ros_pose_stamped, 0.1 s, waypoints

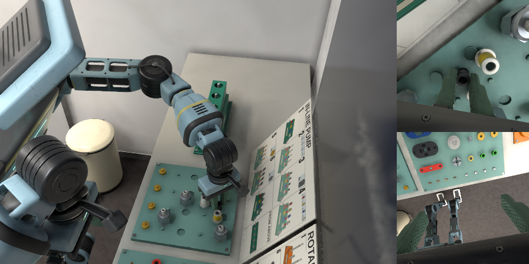R 423 -280 378, 0 0 -100, 0 -100 0, 110. L 609 106 29, 1 0 -100, -77 -64 0, 19. Base. Camera 675 -589 982, -13 71 -69, 99 17 -1
right_pose: {position: {x: 0.4230, y: -0.2800, z: 0.3778}, orientation: {x: 1.000, y: -0.001, z: 0.000, w: 0.002}}
right_gripper: {position: 0.1100}
left_pose: {position: {x: 0.6094, y: 0.1063, z: 0.0291}, orientation: {x: 0.906, y: -0.424, z: 0.005, w: 0.000}}
left_gripper: {position: 0.0193}
base: {forward: 0.0000, left: 0.0000, turn_left: 0.000}

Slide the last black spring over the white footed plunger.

right_pose: {position: {x: 0.4233, y: -0.2796, z: 0.3775}, orientation: {x: 1.000, y: -0.001, z: 0.000, w: -0.001}}
left_pose: {position: {x: 0.6093, y: 0.1073, z: 0.0601}, orientation: {x: 0.908, y: -0.419, z: 0.005, w: 0.000}}
left_gripper: {position: 0.0004}
base: {forward: 0.0000, left: 0.0001, turn_left: 0.000}
